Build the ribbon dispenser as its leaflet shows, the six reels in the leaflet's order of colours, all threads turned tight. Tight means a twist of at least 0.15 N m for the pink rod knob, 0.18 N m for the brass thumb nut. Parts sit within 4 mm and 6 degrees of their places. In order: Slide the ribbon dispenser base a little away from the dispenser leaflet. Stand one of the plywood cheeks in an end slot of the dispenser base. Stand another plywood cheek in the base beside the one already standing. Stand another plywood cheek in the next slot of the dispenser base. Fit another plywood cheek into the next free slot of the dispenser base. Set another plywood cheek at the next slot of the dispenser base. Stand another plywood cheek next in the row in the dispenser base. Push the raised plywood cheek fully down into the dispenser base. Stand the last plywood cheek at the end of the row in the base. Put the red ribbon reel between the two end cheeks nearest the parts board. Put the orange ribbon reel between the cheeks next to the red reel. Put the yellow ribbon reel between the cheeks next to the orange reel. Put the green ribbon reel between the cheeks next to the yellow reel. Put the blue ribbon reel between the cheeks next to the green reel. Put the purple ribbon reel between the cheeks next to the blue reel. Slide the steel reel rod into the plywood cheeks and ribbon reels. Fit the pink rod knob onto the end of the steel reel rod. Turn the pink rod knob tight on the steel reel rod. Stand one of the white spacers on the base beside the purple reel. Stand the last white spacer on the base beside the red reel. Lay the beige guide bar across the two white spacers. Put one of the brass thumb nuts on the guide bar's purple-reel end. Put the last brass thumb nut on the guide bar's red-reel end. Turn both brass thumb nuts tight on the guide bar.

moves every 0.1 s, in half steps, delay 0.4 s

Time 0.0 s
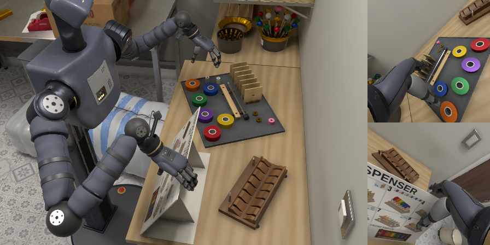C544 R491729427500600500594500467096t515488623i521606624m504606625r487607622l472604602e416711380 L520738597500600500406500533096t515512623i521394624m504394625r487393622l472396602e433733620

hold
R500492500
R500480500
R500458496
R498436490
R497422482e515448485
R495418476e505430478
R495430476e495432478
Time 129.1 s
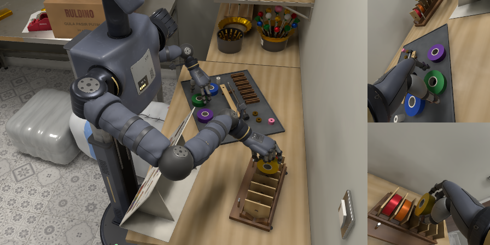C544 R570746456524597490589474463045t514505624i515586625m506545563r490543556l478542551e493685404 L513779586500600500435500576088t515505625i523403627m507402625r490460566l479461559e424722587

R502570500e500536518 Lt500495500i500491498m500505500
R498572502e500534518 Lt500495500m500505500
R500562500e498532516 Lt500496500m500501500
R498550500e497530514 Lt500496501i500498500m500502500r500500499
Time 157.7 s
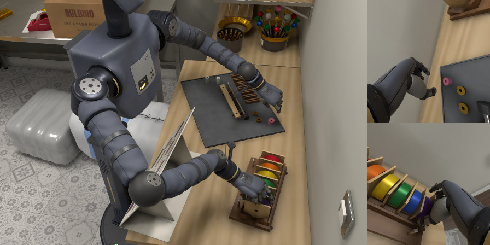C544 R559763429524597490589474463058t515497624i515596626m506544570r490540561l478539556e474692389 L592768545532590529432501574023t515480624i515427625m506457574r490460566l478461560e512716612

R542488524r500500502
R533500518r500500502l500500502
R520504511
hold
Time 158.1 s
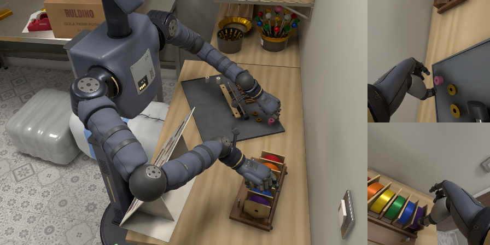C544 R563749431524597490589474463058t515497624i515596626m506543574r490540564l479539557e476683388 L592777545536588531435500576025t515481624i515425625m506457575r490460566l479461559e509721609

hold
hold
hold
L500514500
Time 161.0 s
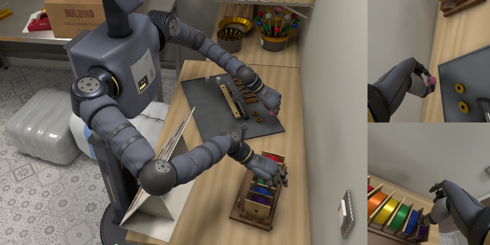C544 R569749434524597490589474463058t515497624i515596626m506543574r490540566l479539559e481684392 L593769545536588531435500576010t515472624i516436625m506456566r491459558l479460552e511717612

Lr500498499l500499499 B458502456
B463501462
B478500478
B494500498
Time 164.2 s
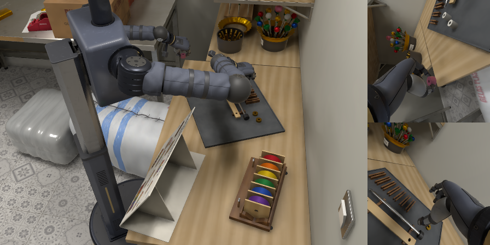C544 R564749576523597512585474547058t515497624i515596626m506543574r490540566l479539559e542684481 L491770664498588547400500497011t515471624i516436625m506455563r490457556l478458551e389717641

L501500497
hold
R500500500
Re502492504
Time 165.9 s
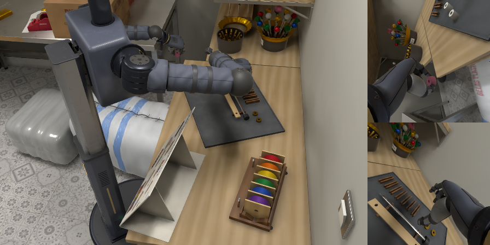C544 R562749582522597514582474550058t515497624i515596626m506543574r490540566l479539559e544683487 L485770667496588547400500492011t515471624i516436625m506455563r490457556l478458551e384717640

E397485
Lt502487497 E432490
hold
hold
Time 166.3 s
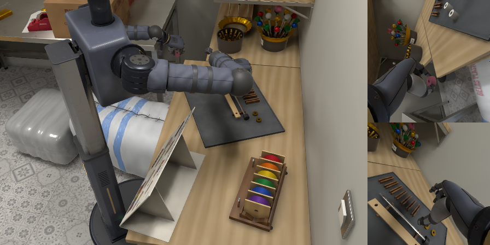C544 R562749582522597514582474550058t515497624i515596626m506543574r490540566l479539559e544683487 L485770667496588547400500492011t515471624i516436625m506455563r490457556l478458551e384717640

hold
hold
hold
hold
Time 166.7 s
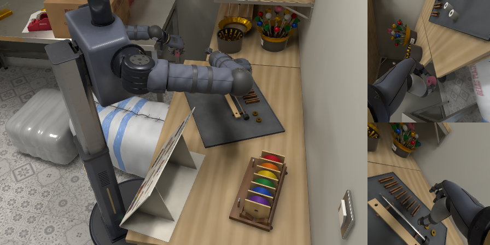C544 R562749582522597514582474550058t515497624i515596626m506543574r490540566l479539559e544683487 L485769667496588547400500492011t516472624i516436625m506455563r490457556l478458551e384717640

hold
Ri500501500m500500501
Rt500498500i502504500m499501513
Rt500494499i506507499m498512534
Rt500492499i507508499m499542547
Rt500493499i506506499m501555536
Rm502550516
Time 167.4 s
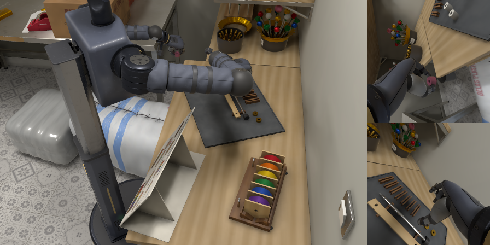C544 R562749582522597514582474550058t515497624i515597625m506543575r490540566l479539559e544683487 L485770667496588547400500492011t516472624i516436625m506455563r490457556l478458551e384717640

Rm501528502
hold
Ri500499500m500499500
R500504496498502504500t500508501i500491501m500488500
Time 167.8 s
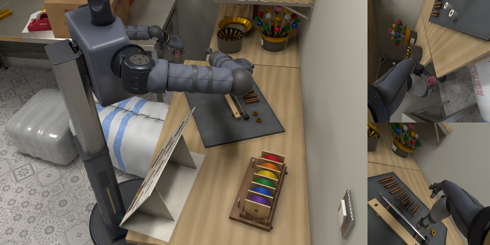C544 R562749582522597514582474550093t515488623i523606624m505588625r490540566l479539559e544683487 L485770667496588547400500492011t516472624i516436625m506455563r490457556l478458551e384717640

R500514494496508510500t500511501i500487501
R501528488493516518500t500513501m500488500
R501542482487522529500t500512500i501490499m500488500
R503554476484528537500t500512500i501489500m500488500
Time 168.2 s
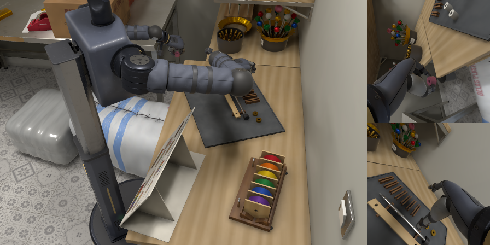C544 R562749582522597513582474550096t515488623i523604625m506603625r490540566l479539559e544683487 L485769667496588547400500492011t516472624i516436625m506455563r490457556l478458551e384717640

R505560474484530539500t500513500i500488500m500488500
R503566478486526535500t500512500i500487500m500488500e491522522
R501570484489518525500t500511500i500488500m500488500e489526523
R500562490495510514500t500510500i500488500m500488500e491524518
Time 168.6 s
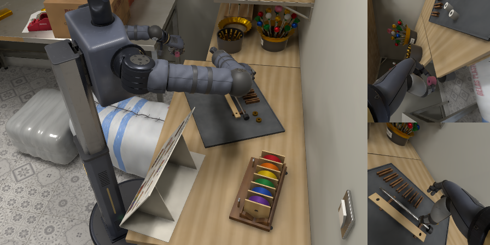C544 R561756579507600505591492540069t515504624i524589625m506587625r490540566l479539559e544685489 L485769667496588547400500492011t516472624i516436625m506455563r490457556l478458551e384717640

R500550494498506506500t500509500i500488500m500489500e491524512
R502528498t500510500i500495500m500495500
R500512500t500509500i500495500m500496500
Rt500502499m500498499
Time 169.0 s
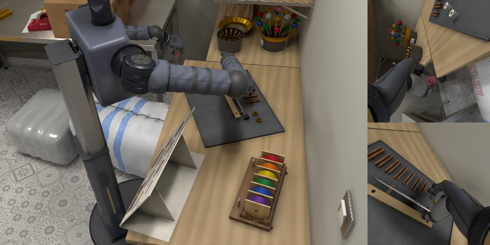C544 R561771574484599496596516524040t515518624i524574625m506572625r490540566l479539559e542690493 L485769667496588547400500492011t516472624i516436625m506455563r490457556l478458551e384717639

Rt501505498i499493499m500494498r500500498l500500498
Rt500501500i500499500m500499500r499500500l501500500
Rt500507499i500498499m500498500r500500499l500500499
Rt500500501i500501500m500502501r500500501l500500501 Lt500486496
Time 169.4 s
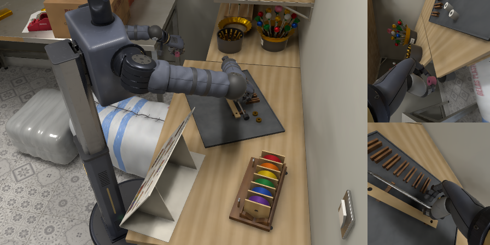C544 R561776574483598496596518522020t515529625i524565626m506564625r490540566l479539559e540693495 L485769667496588547400500492011t516472624i516436625m506455563r490457556l478458551e384717639

Rt500501500i500498500m500499500
Rt501505499i499496500m500497499r500500498l501501499
Rt500499500i500501500m500501500r500500501l501500500
Rt500498501r500500501
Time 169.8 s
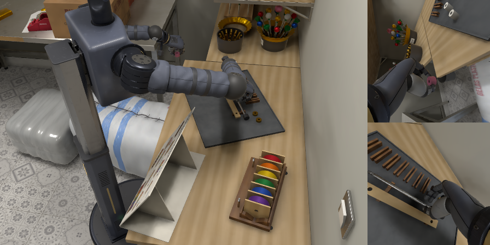C544 R561776574483598496596517522013t515533624i524561625m506561625r490540565l479539559e540693495 L485770667496588547400500492011t516472624i516436625m506455563r490457556l478458551e384717639

hold
Rl500500501
hold
hold
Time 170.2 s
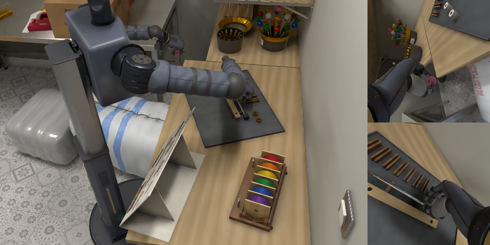C544 R561776574483598496596517522011t516534623i523560625m506560624r490540565l479539559e540693495 L485770667496588547400500492011t515472624i516436625m506455563r490457556l478458551e384717639

R500514500
R500526500
R498534500498498500500
R500530500t500505500i500497501m500497501
R500520500500500500500t500506500m500496501
R500508498502500500500t500506500i500495500m500495500
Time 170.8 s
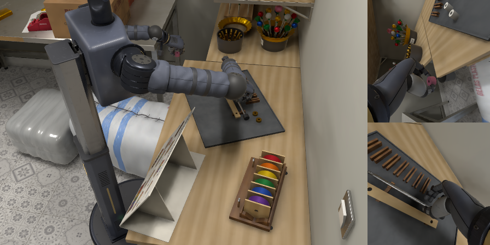C544 R561777574483598496596517522016t515531625i524562625m506562625r490540566l479539560e540694495 L485769667496588547400500492011t515472624i516436625m506455563r490457556l478458551e384717639

Rt500501500i500493500m500494500
R500498500i500493500m500497500
Rt500504499i500498499m500499499
Rt501511497i499498498m500498498r500500498l500500499
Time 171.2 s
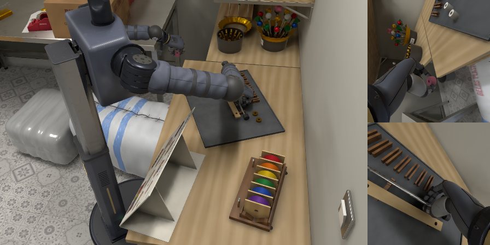C544 R561783574483598495596518523011t515534625i524561626m506560626r490540566l479539560e538697497 L485770667496588547400500492011t515472624i516436625m506455563r490457556l478458551e384717639

Rt501516495i499497497m500496497r500500497l500500497
Ri499495498m500495498l501500497
Ri499493497m500493497r500500497
Rr500500497l501501497
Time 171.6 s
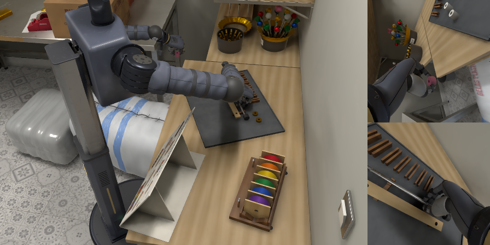C544 R561783574483598496596517523008t515534625i524556627m506557626r490540566l479539560e539697496 L485769666496588547400500492011t515472624i516436625m506455563r490457556l478458551e384717639

Ri498493498
Rr500500497
Rm499494497r500500497l500500498
hold
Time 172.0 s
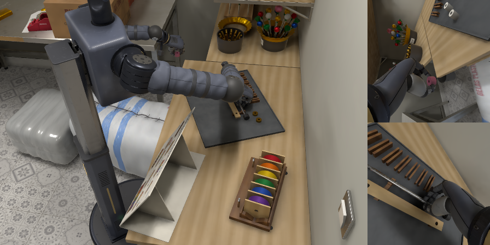C544 R561783574483598496596518523005t515537624i524558625m507558626r490540563l479539557e538697496 L485770667496588547400500492011t515472624i516436625m506455563r490457556l478458551e384717639

Rr500501497l500500498 Lt502486496
hold
R500496498
R500494498r499501499l500501499
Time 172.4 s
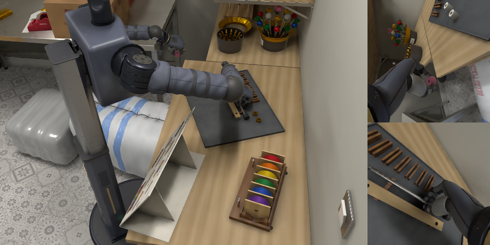C544 R561783574483598496596518523005t515537625i523557626m507557625r490540560l479540554e538697496 L485770667496588547400500492011t515472624i516436625m506455563r490457556l478458551e384717639

R500492500
R500492500
R500482500t502513496r500502499l500501499
R500470500
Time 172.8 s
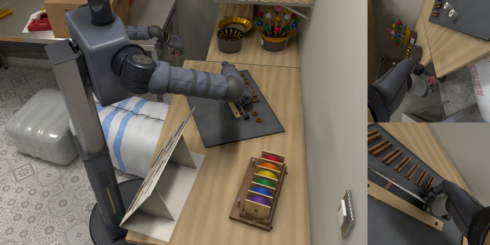C544 R561783574483598496596518523005t515537625i523557626m506557625r490541557l479540552e539697496 L485770667496588547400500492011t516472624i516436625m506455563r490457556l478458551e384717639

R500448504e512472495
R500428506e516460495
R501414512e516452499
R501412520
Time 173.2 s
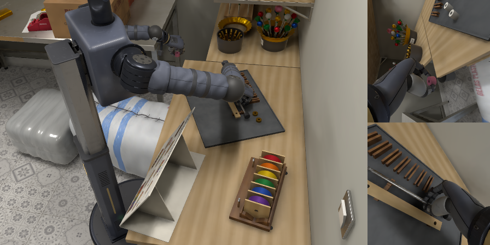C544 R561781574483598496596517523005t515537625i523557626m506557625r490542556l478541551e539696496 L485770667496588547400500492011t516472624i516436625m506455563r490457556l478458551e384717639

R501414528
R501422530
R503440526
R503462518
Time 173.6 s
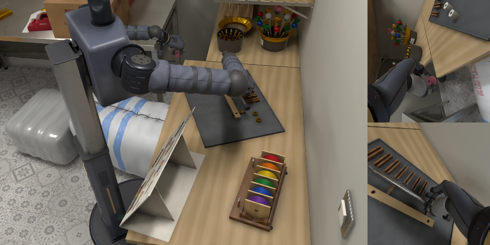C544 R561767575483598496596517523005t516537625i523558626m506557625r490543556l478542551e542689494 L485770666496588547400500492011t516472624i516436625m506455563r490457556l478458551e384718640

R500484508
hold
hold
hold
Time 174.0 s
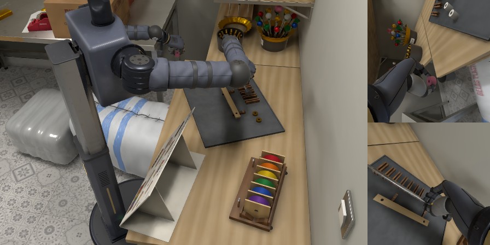C544 R562751581483598496596517523005t516537625i523558626m506557625r490543556l478542551e543682497 L485770667496588547400500492011t516472624i516436625m506455563r490457556l478458551e384718640

B500500494
B500500484
B500500471
R502498496 L502498496 B500500460
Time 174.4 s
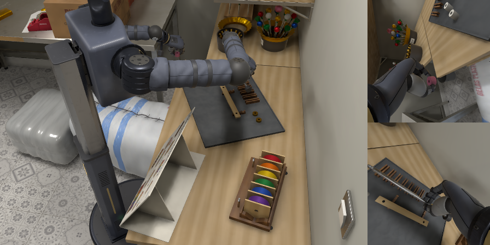C544 R562749582483598496596518523005t516537625i523558626m506557625r490543556l478542551e543681498 L485769667496588547400500492011t516472624i516436625m506455563r490457556l478458551e384718640

R501498494 L504498496 B500500450
R501498494 B500500442
B500500434
L500500498 B500500428
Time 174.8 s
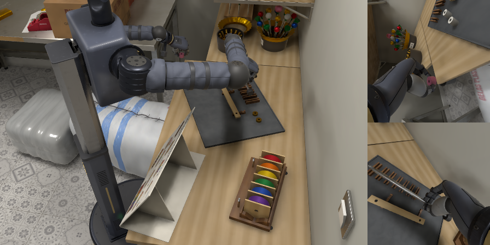C544 R565749574483598497597517518005t516537625i523558626m506557625r490543556l478542551e542681493 L493770663499588547400500498011t516472624i516436625m506455563r490457556l478458551e389718641

R499500498500502500500 B500500424
Rt500513495m500495498 L501498497 B500500421
B500500420
B500500421
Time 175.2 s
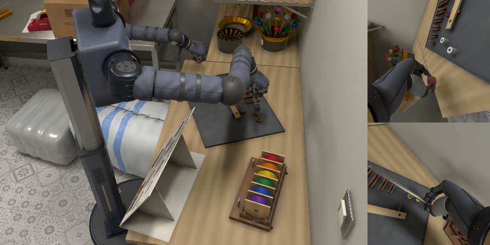C544 R572749547482598500598518500005t516537625i523558626m506557625r490543556l478542551e535681473 L518770647507588546401500516011t516472624i516436625m506455563r490457556l478458551e409718645

B500500424
B500500428
L498500501 B500500434
B500500441
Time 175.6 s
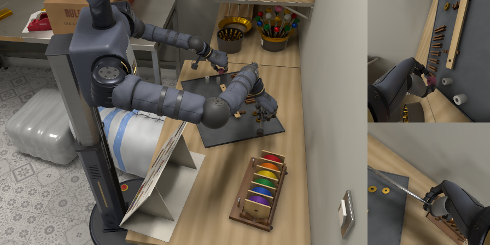C544 R574750511483598504596518476005t515537624i523558626m507558625r490543556l478542551e521681448 L545770621518588543408500538011t516472624i516436625m506455563r490457556l478458551e438718644

R500498503 B500500450
B500500461
L499500504 B500500472
R500498503 B500500483
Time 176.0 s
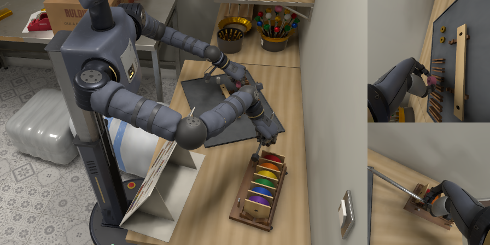C544 R568750479484598508589518457005t515537624i523558626m507558625r490543556l478542551e503681428 L562770593526588539418500557011t516472624i516436625m506455563r490457556l478458551e464718637

R500498506497498500500 L497500506 B502500493
Rt501512496i499493497m499494497 B513500496
R501498501500500500500 B528500492
B542500487
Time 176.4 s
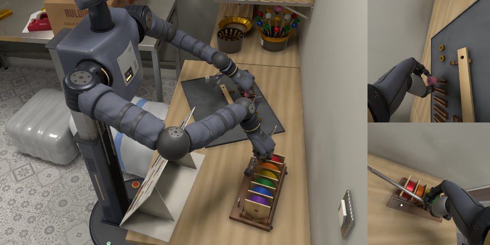C544 R563750464485598510583518448005t515537624i523558626m507558625r490543556l478542551e491681419 L569770578530588536424500565011t516472624i516436625m506455563r490457556l478458551e478718631

B547499485
L508504494 B543499486
B530500490
hold
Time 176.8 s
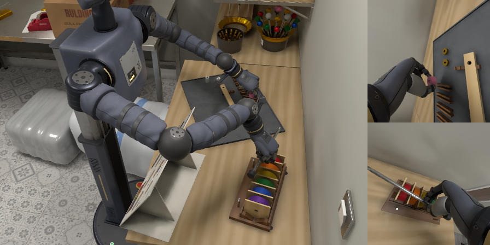C544 R568748460486599509583516446005t515537624i524557625m506557625r490543556l478542551e494681416 L576769574532588535426501567011t516472624i516436625m506455563r490457556l478458551e485717629

hold
hold
hold
hold
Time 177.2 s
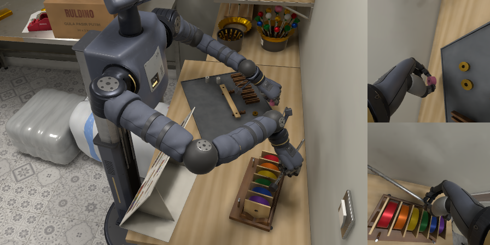C544 R585751448485598510580519443005t515537624i524557625m506557625r490543556l478542551e506681408 L597771561531588534428499569011t516472624i516436625m506455563r490457556l478458551e506718621

hold
hold
hold
hold
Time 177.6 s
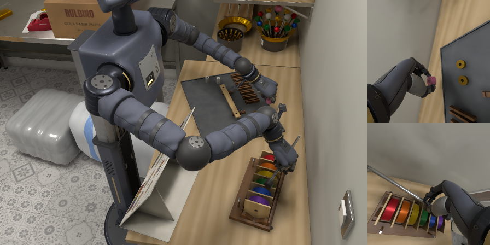C544 R579748450487599509581516443005t515537624i524557625m506557625r490543556l478542551e506681408 L591768563533588534428501569011t516472624i516436625m506455563r490457556l478458551e506717621

hold
hold
E509501
E531504
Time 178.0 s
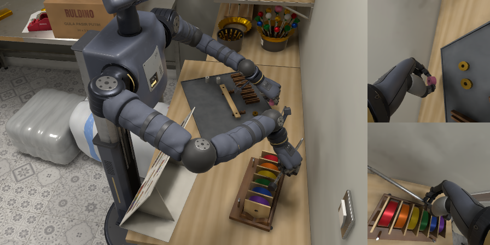C544 R583750449485598510580518443005t515537624i524557625m506557625r490543556l478542551e507681408 L595770562532588534428499569011t516472624i516436625m506455563r490457556l478458551e506718621

E564508
E597512
Rt502512496m500494498 E625516
E641518
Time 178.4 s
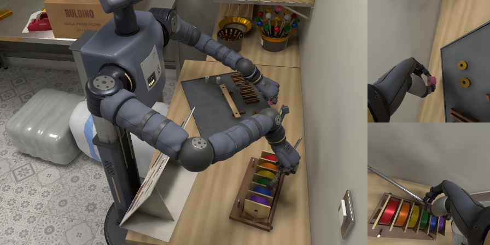C544 R582750449486598510581517443005t515537624i524557625m506557625r490543556l478542551e507681408 L594770562532588534428500569011t516472624i516436625m506455563r490457556l478458551e506718621

E644518
E634517
E611514
R498498500 E578510
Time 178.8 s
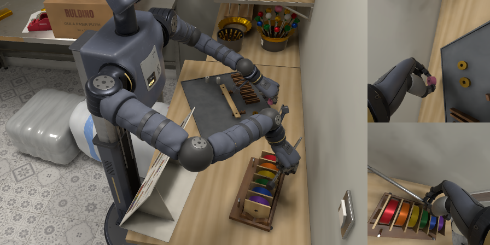C544 R581749450486598510581517443005t515537624i524557625m506557625r490543556l478542551e507681408 L594769563532588534428500569011t516472624i516436625m506455563r490457556l478458551e506718621

hold
hold
hold
hold
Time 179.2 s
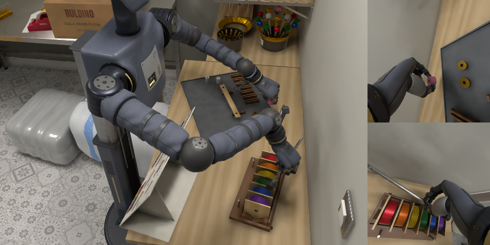C544 R582749450486598510581517443005t516537624i524557625m507557626r490543556l478542551e507681408 L594770563532588534428500569011t516472624i516436625m506455563r490457556l478458551e506718621

hold
hold
Lt500486496
L499500494498498502500
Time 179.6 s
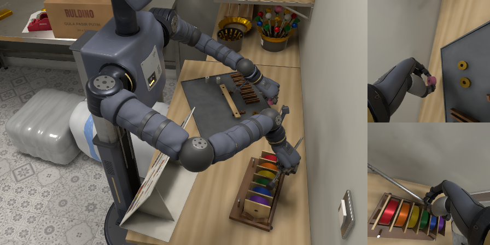C544 R582750449486598510581517443005t516537624i524557625m507557626r490543556l478542551e507681408 L594770563532588534428500569011t516472624i516436625m506455563r490457556l478458551e506718621

L499498484493496507500t500488497i501513496
R495498493 L500496469487492516500
R488496479500498500500 L499492451479486526500
R476490457498496498500 L498492435471480533500
R459486427499494496500 L497490428469478535500i502512497
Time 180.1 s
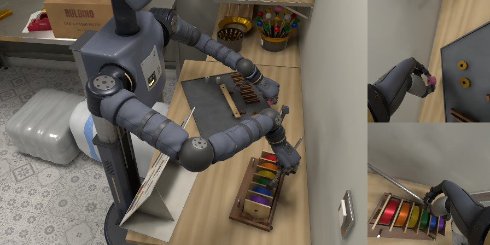C544 R582749450486598510581517443005t516537624i524557625m507557626r490543556l478542551e507681408 L594770562532589534427500569011t515472624i516436625m506455563r490457556l478458551e506718620

R443482406499494494500e428480421 L496492426467478536500t501488497
R435480394497492493500 L494490426467480536500
R433480392497492493500 L493492427467480536500
R433480392497492495500 L497494430467478536500
